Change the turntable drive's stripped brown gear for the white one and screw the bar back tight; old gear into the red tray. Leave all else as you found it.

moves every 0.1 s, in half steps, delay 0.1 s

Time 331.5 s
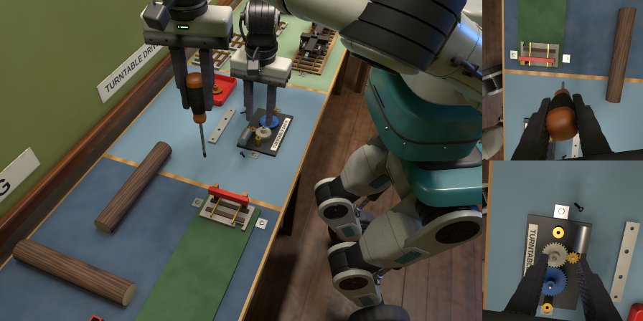C547 R504651422500600500407500537040e521576495 L478605376500600500401500516029e534541326

R409504539e502502506
R421508532e499502498
R443506524
R471504512
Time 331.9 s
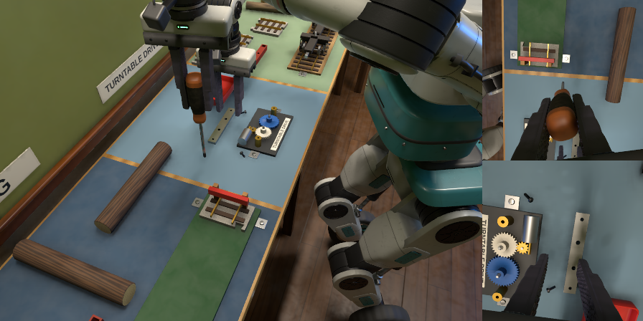C547 R486651430501600499407501536040e521577496 L478605376500600500401500516029e534540325

R492502503501500502500
hold
hold
R502520499
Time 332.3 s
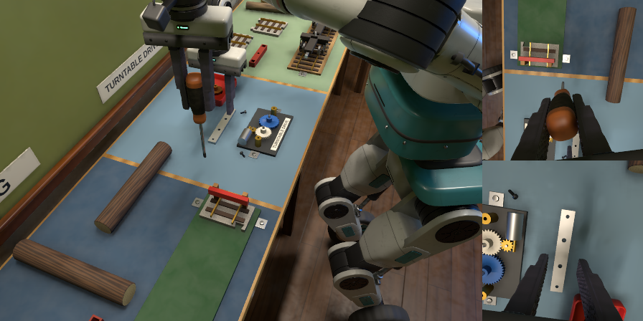C547 R484652430500600500407500536040e521577496 L478605376500600500401500516029e534540325

R502540499
R502550499
R502548499
R500540500
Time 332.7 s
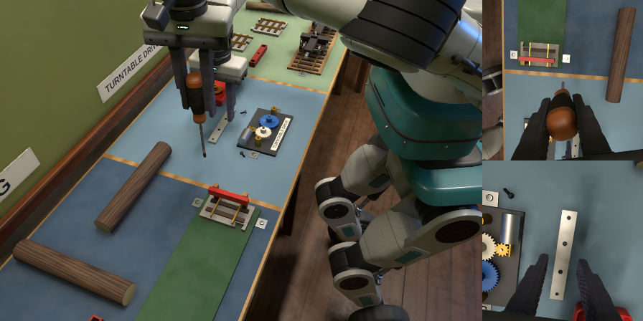C547 R484660430500600500407500536040e520582495 L478605376500600500401500516029e534540325

R500528500
R500514500
R500504500
hold
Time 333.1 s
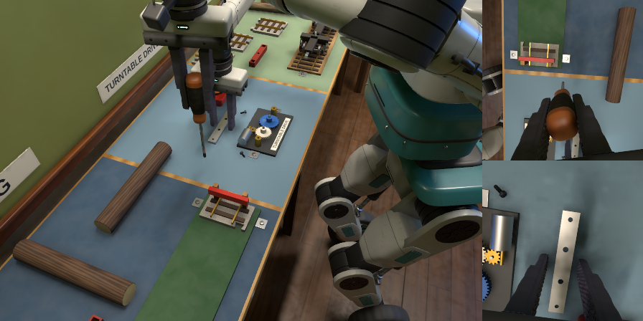C547 R484665430500600500407500536040e520584495 L478605376500600500401500516029e534540325

R500500500500500500460
hold
hold
hold
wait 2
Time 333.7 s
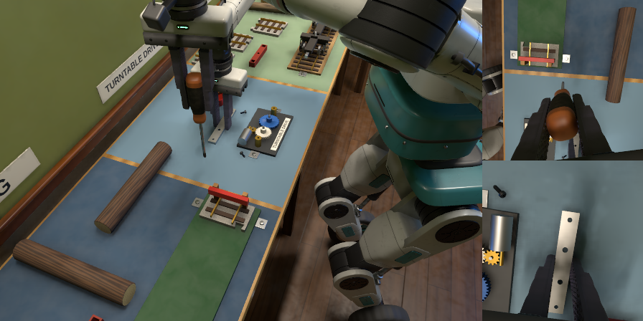C547 R484665430500600500407500536021e520584495 L478605376500600500401500516029e534540325

R500498500
R500492500
R500484500
R500476500
R500472500e498480501
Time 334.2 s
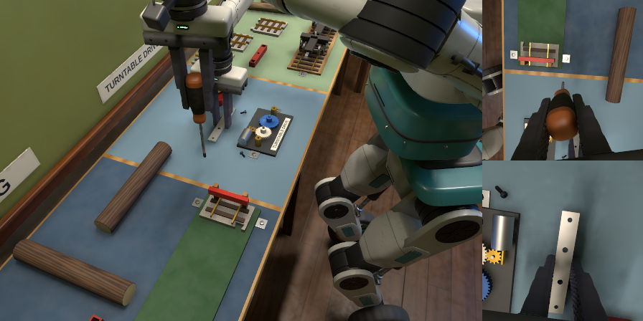C547 R484663430500600500407500536021e520583495 L478605376500600500401500516029e534540325

R500480500
R500492500
hold
hold
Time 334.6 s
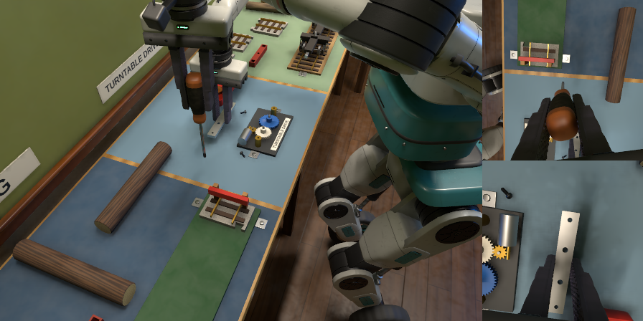C547 R484660430500600500407500536021e520581495 L478605376500600500401500516029e534541326

R502470499
R510440497
R544440492501502502500
R577460486
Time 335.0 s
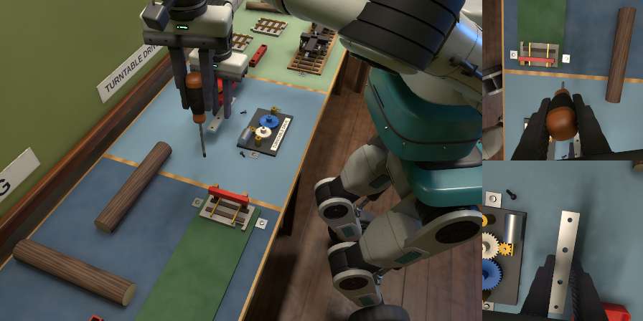C547 R486652430500600500407500537021e521577497 L478605376500600500401500516029e534541326

R597480482e507478512
R603498480
R589516482
R566526488
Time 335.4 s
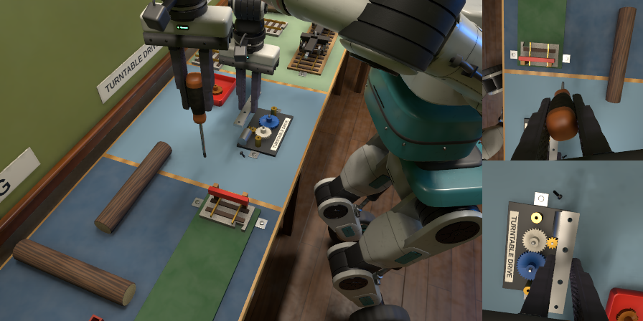C547 R506649426498600501407498537021e522574498 L478605376500600500401500516029e534541326

R537528492
R513524498
R502514499499500498500
hold
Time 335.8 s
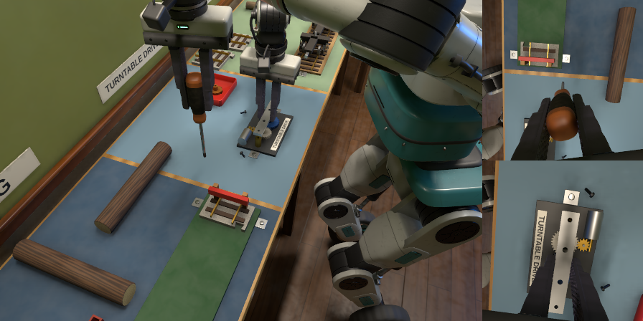C547 R513654424500600501407499537021e522577498 L478605376500600500401500516029e534541326

hold
R500500500
hold
R500506500
R500510500
